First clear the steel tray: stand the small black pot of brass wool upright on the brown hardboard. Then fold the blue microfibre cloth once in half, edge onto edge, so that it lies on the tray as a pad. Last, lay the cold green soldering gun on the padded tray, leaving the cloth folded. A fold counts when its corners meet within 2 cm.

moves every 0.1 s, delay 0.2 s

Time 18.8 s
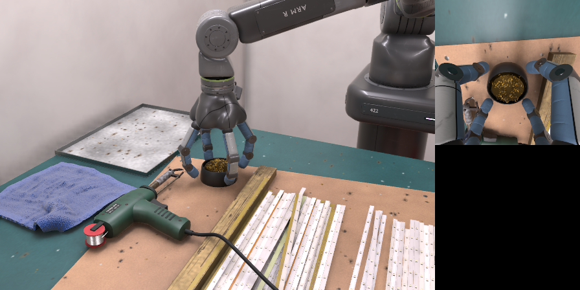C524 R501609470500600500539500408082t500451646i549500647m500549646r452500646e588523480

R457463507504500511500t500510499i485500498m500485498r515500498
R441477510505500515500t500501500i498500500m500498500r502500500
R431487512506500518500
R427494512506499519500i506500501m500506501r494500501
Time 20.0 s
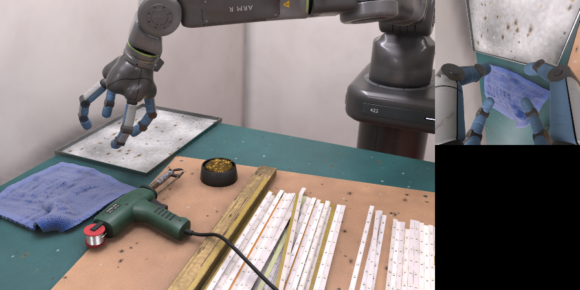C524 R448593479456588515532531411075t500454646i545500647m500545647r455500646e567534486

R486500502501500504500
hold
hold
hold
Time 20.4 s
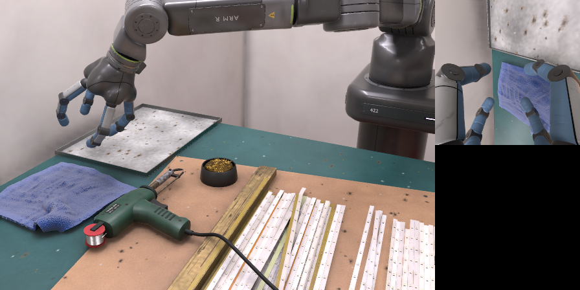C524 R439593480449584517530536412075t500454646i545500647m500545647r455500646e561539489

hold
R497507496
R494515493
R490525488
R487531486
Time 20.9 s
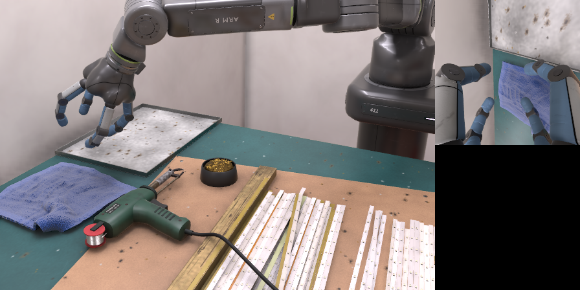C524 R438594480448584517530536412075t500454646i545500647m500545647r455500646e560539490

R487533485
R488532487
R491526490
R494520494
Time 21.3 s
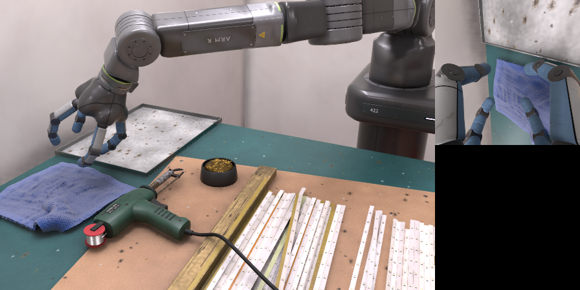C524 R435602476448584517530536412075t500454646i545500647m500545647r455500646e555546493

R497516497
R499513499
R499509499
hold
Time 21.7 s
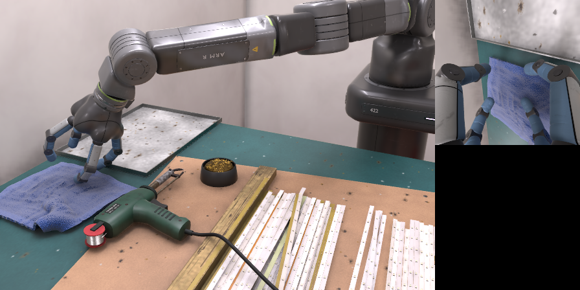C524 R433609474448584517530536412075t500454646i545500647m500545647r455500646e550551498

R500502500
hold
hold
hold
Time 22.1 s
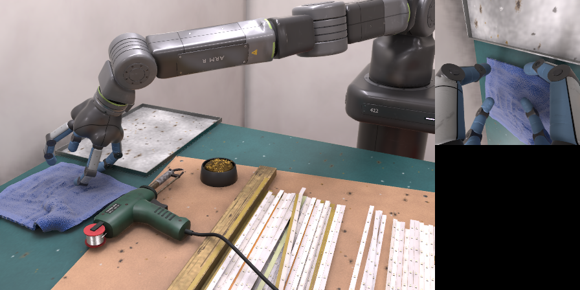C524 R433610473448584517530536412074t500454646i545500646m500545646r455500646e550552498

R500502500t500502500i498500500m500498500r502500500
R501503500t500505500i495500500m500495500r504500500
R502503500
R502503501t500505500i495501500m500495500r505500500
R502503501t500505500i495501500m501495500r504500500
R502503501t500505500i496501500r504500500
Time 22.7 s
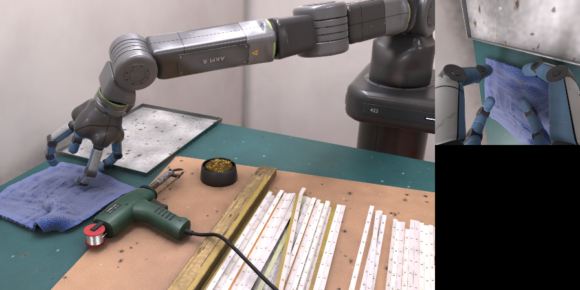C524 R433611473448584517530536412068t500458646i542499646m499542646r457500646e550552498

R503503500t500505500i496501500m502495500r504500500
R503503500t500505500i496501500r504500500
R503503500t500505500i496501500m502495500r504500500
R503503501t500504500i496501500m502496500r504500500
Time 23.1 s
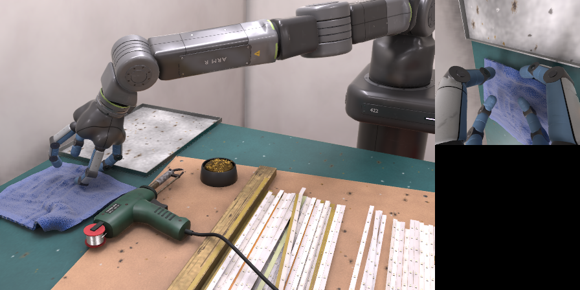C524 R434611473448584517530536412059t500464646i537499646m498539646r462500646e551552496

Rt500504500i496501500m503496500r504500500
R503502501t500504500i496501500m503496500r504500500
R503503501t500504500i496501500m503496500r504500500
R503503501t500504500i496500500m503496500r504500500
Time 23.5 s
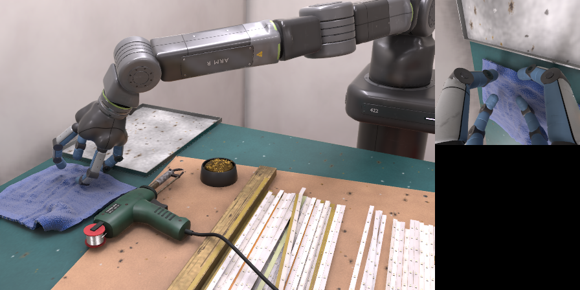C524 R435612473448584516530536412049t500469646i532499646m497535646r467500646e553552495

R503503501t500504500i496500500m503496500r504500500
R503503501t500504500i496500500m504496500r504500500
Rt500504500i496500500m504496500r504500500
R503503501t500504500i496500500m504496500r504500500
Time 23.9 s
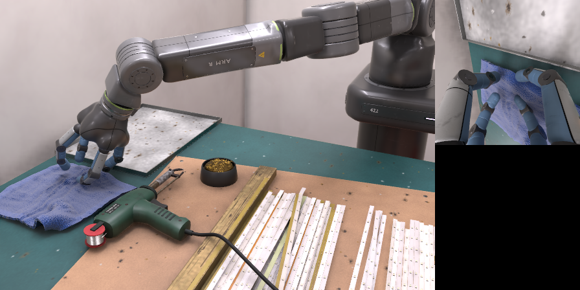C524 R436612473448584516530536412040t500474646i528500646m496531646r471500646e554552494

R503503501t500504500i496500500r504500500
R503503501t500504500i496500500m504496500r504500500
R503503501t500504500i496501500r504500500
R503502502t500504500i496501500m505497501r504500500
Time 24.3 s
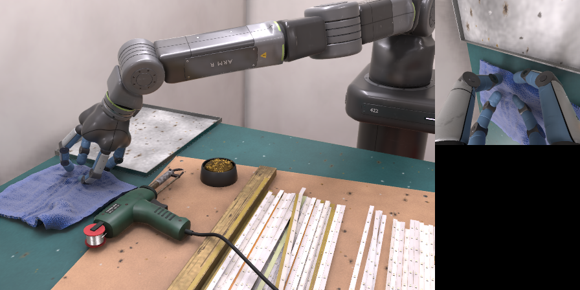C524 R436613473448584516530536411032t500479646i524499646m496527646r475500646e555552493

R503503502t500504500i496501500m505497501r504500500
R503503502t500504500i496500500m505497501r504500500
R503503502t500504500i496500500m505496500r504500500
R503503502t500504500i496500500m505495500r505500500
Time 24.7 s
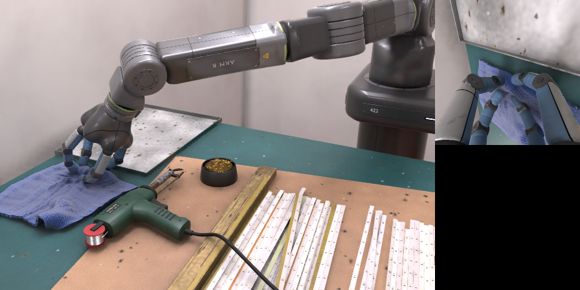C524 R437613473448584516530536412024t500484646i519500646m495524646r480500646e556551492

Rt500504500i496500500r505500500
R502501502t500505500i496500500m505496500r505500500
R501495502t500505500i496500500m505496500r505500500
R501488502t500505500i495500500m505496500r505500500
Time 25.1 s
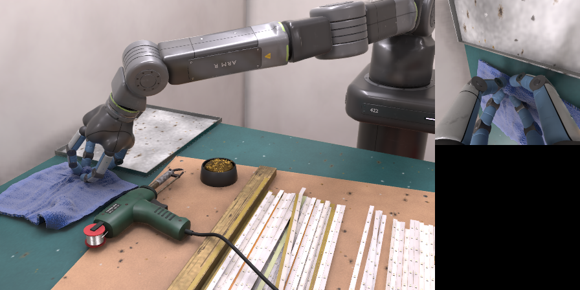C524 R438613473448584516530536412015t500489646i515500646m495520646r485500647e557551491

R501479501t500505500i495500500m504496500r505500500
R501471499501500500500t500506500i494500500m502495500r506500500
R501465499502500499500t500506499i493500499m502495500r507500499
R501460499504500498500t500506499i492500499m502494500r508500499
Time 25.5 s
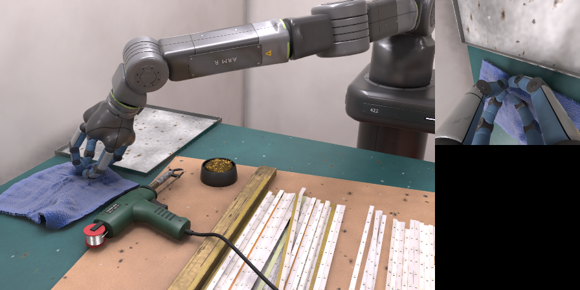C524 R438611474448584517530536412007t500493647i512500647m498517647r489500647e558550490

R501458499505501497500i491499498m502492499r509499500
R500457499505501497500i488499500m502491498r510499500
R500463499504500497500i490500499m502490497
R499471500503500498500i493500495m502489497
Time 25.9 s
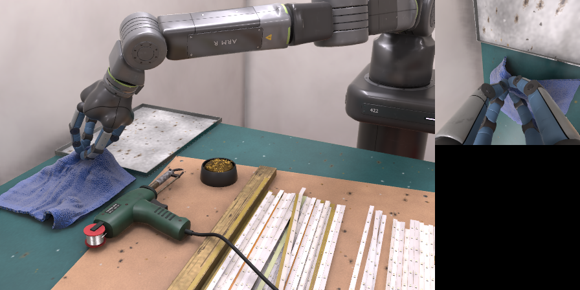C524 R439600474449584519530538413004t500495649i511500650m498516649r491501650e557545492

R500481500t500510494i482501491m502488494r516498492
Rt500520488i467501481m503474484r532499482
R500496500501500500500t500528480i454501468m502464472r544498468
Rt500529478i451501463m502461469r547498463
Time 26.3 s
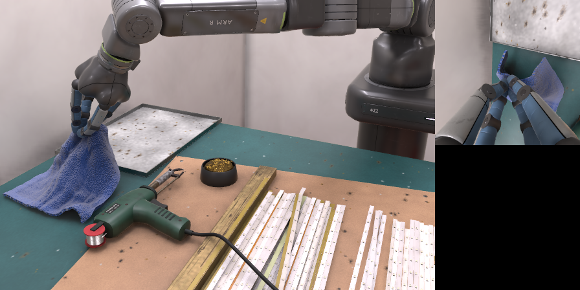C524 R438590474451584523531541414002t500495649i511499652m498513649r492502652e553542496

Ri451501463
hold
Rt500527480
hold
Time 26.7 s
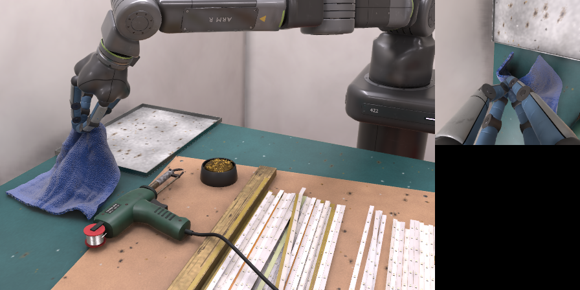C524 R438589474451584523531542414000t500498647i509499652m497511648r493503652e552542497

hold
hold
hold
hold
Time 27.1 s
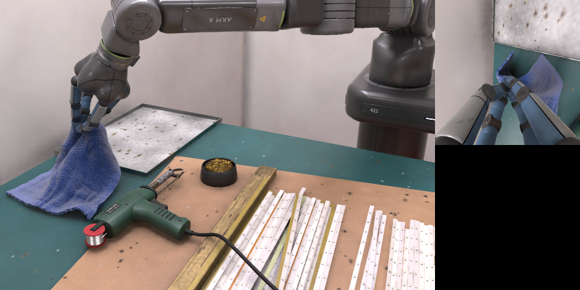C524 R438589474451584523531542415000t500498647i508499652m497511648r493503652e552542497

hold
hold
hold
hold
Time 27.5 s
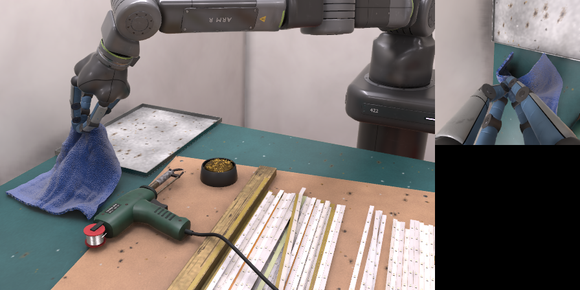C524 R438589474451584523531542415000t500498647i508499652m497511648r493503652e552542497

R501499508501503499500
R503498517502506498500
R505497530503510496500
R508497540505513496500
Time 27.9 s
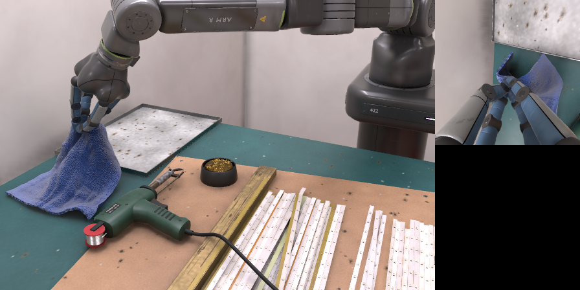C524 R439589474452584524531542414000t500498647i508499652m497511648r493503652e552542497

R512497548506514496500
R517499551507515497500
R521500552508514499500
R524502553509513500500
